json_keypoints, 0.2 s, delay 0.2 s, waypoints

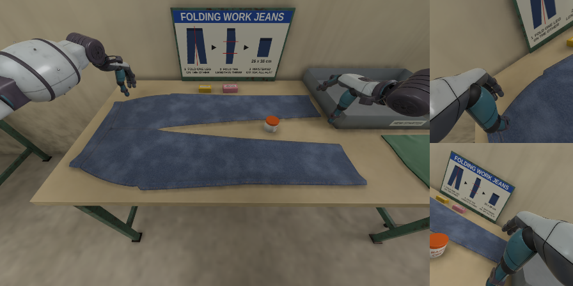R 764 -428 945, 38 11 -92, 92 4 38, 119, tips 21 -14 152, 30 130 154, 6 130 154. L 978 427 881, 1 0 -100, -100 0 -1, 55, tips 21 -20 153, 30 -96 155, 6 -96 154. Base. Head 0 49. Camera 235 0 1312, 66 0 -75, 0 -100 0
{"right": {"points": [718.4, -440.9, 1054.9, 699.7, -430.6, 917.9, 827.9, -424.8, 971.4], "thumb": [21.3, -13.6, 151.9], "index": [29.9, 129.6, 153.6], "middle": [5.8, 130.3, 154.5]}, "left": {"points": [977.3, 427.5, 1001.0, 940.6, 427.4, 880.7, 1016.0, 427.1, 881.3], "thumb": [21.4, -20.3, 152.8], "index": [29.8, -96.1, 154.8], "middle": [5.6, -96.0, 154.5]}, "base": [0.0, 0.0, 0.000], "head": [0.001, 0.849]}

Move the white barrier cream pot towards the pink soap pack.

{"right": {"points": [739.0, -371.8, 1034.8, 709.5, -363.8, 899.5, 841.3, -354.4, 942.7], "thumb": [21.2, -13.5, 151.9], "index": [30.0, 129.5, 153.6], "middle": [5.7, 130.2, 154.5]}, "left": {"points": [977.9, 428.4, 1000.7, 940.7, 427.4, 880.6, 1015.8, 427.5, 880.8], "thumb": [21.4, -20.0, 152.9], "index": [29.7, -95.5, 154.7], "middle": [5.6, -95.4, 154.4]}, "base": [-0.1, 0.1, 0.000], "head": [-0.007, 0.852]}
